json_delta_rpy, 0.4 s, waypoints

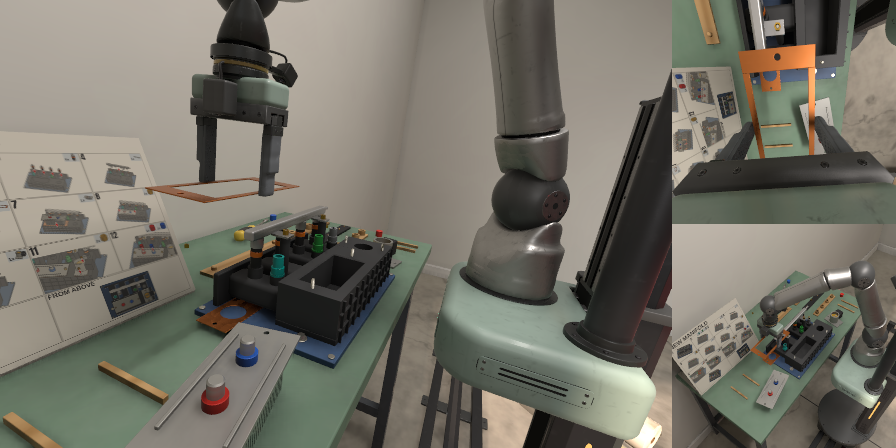R 414 313 242, 1 1 -100, -100 0 -1, 83. Base. Camera 135 655 311, 35 -90 -26, -91 -39 12

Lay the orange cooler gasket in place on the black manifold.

{"arm": {"position": {"x": -41.8, "y": -103.8, "z": -28.9}, "rotation": {"roll": -0.3, "pitch": 0.3, "yaw": -0.1}, "grip": 0.71}}
